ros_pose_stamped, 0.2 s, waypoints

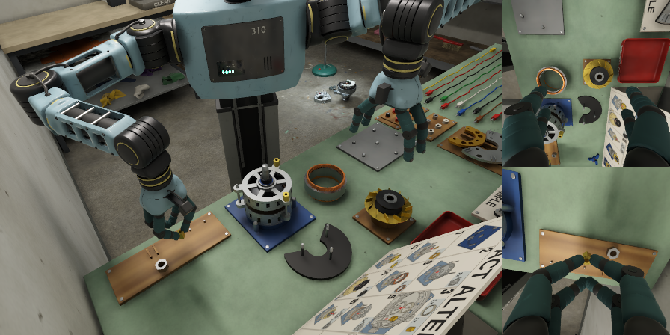R 461 -206 90, -1 0 -100, 65 -76 -1, 6, tips 19 -10 128, 19 12 130, -19 4 129, -19 -5 129. L 423 240 221, 0 0 -100, 87 49 0, 110, tips 19 63 131, 19 -63 131, -19 -63 131, -19 63 132. Base. Camera 917 -51 611, -76 3 -65, 11 99 -9
right_pose: {position: {x: 0.4606, y: -0.2060, z: 0.0898}, orientation: {x: -0.938, y: -0.346, z: 0.002, w: 0.002}}
right_gripper: {position: 0.0055}
right_thumb: {thumb_x: 0.0186, thumb_y: -0.0100, thumb_z: 0.1284}
right_index: {index_x: 0.0186, index_y: 0.0117, index_z: 0.1296}
right_middle: {middle_x: -0.0186, middle_y: 0.0041, middle_z: 0.1287}
right_ring: {ring_x: -0.0186, ring_y: -0.0047, ring_z: 0.1285}
left_pose: {position: {x: 0.4229, y: 0.2400, z: 0.2207}, orientation: {x: 0.504, y: 0.864, z: 0.001, w: 0.000}}
left_gripper: {position: 0.1099}
left_thumb: {thumb_x: 0.0191, thumb_y: 0.0632, thumb_z: 0.1314}
left_index: {index_x: 0.0186, index_y: -0.0628, index_z: 0.1313}
left_middle: {middle_x: -0.0186, middle_y: -0.0627, middle_z: 0.1314}
left_ring: {ring_x: -0.0186, ring_y: 0.0625, ring_z: 0.1316}
base: {forward: 0.0000, left: 0.0000, turn_left: 0.000}

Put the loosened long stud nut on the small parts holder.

right_pose: {position: {x: 0.4631, y: -0.2174, z: 0.0383}, orientation: {x: -0.967, y: -0.256, z: 0.000, w: -0.001}}
right_gripper: {position: 0.0000}
right_thumb: {thumb_x: 0.0187, thumb_y: 0.0207, thumb_z: 0.1067}
right_index: {index_x: 0.0186, index_y: -0.0342, index_z: 0.0836}
right_middle: {middle_x: -0.0186, middle_y: -0.0378, middle_z: 0.0837}
right_ring: {ring_x: -0.0186, ring_y: 0.0373, ring_z: 0.0845}
left_pose: {position: {x: 0.4229, y: 0.2402, z: 0.2207}, orientation: {x: 0.504, y: 0.864, z: 0.001, w: 0.000}}
left_gripper: {position: 0.1098}
left_thumb: {thumb_x: 0.0190, thumb_y: 0.0638, thumb_z: 0.1313}
left_index: {index_x: 0.0186, index_y: -0.0636, index_z: 0.1313}
left_middle: {middle_x: -0.0186, middle_y: -0.0635, middle_z: 0.1314}
left_ring: {ring_x: -0.0186, ring_y: 0.0632, ring_z: 0.1317}
base: {forward: -0.0003, left: 0.0000, turn_left: 0.000}
